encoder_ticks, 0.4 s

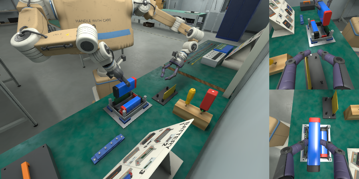R joints 71 6 -73 84 -77 -4 142, 336 44 188, -16 47 -87, 94 33 1, 28, tips 0 -23 145, 0 22 146. L joints 24 66 -29 95 -67 23 116, 348 304 172, 14 -75 -64, -98 -18 0, 18, tips 0 18 146, 0 -17 147. Torso joints 598. Base. Camera 845 -132 578, -70 33 -63, 41 91 2
2858,2116,1213,2999,1173,2008,3663,28,0,-23,145,0,22,146,2322,2800,1715,3134,1286,2311,3370,18,0,18,146,0,-17,147,598,0,0,2048

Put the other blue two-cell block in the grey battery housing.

2857,2114,1153,2975,1231,2022,3639,13,0,5,132,0,-19,124,2322,2801,1716,3136,1286,2311,3371,18,0,17,146,0,-17,147,597,0,0,2048
